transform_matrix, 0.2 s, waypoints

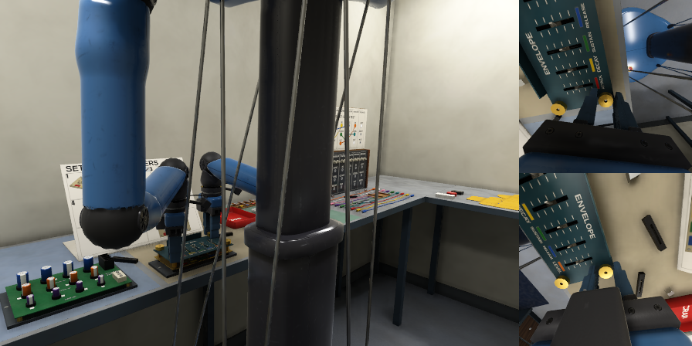R 364 -152 55, 0 0 -100, 100 -9 0, 30. L 279 23 53, 0 0 -100, -93 37 0, 30. Base. Camera -479 417 408, 73 -67 -15, -67 -74 2
right matrix: 0.090 0.996 0.003 0.364 0.996 -0.090 0.001 -0.152 0.002 0.003 -1.000 0.055; gripper: 0.030
left matrix: -0.373 -0.928 -0.001 0.279 -0.928 0.373 -0.001 0.023 0.001 0.001 -1.000 0.053; gripper: 0.030
base: 0.000 0.000 0.000

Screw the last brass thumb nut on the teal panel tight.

right matrix: -0.431 0.902 0.000 0.364 0.902 0.431 0.003 -0.152 0.002 0.001 -1.000 0.054; gripper: 0.000
left matrix: 0.248 -0.969 -0.003 0.278 -0.969 -0.248 -0.001 0.023 0.000 0.003 -1.000 0.053; gripper: 0.000
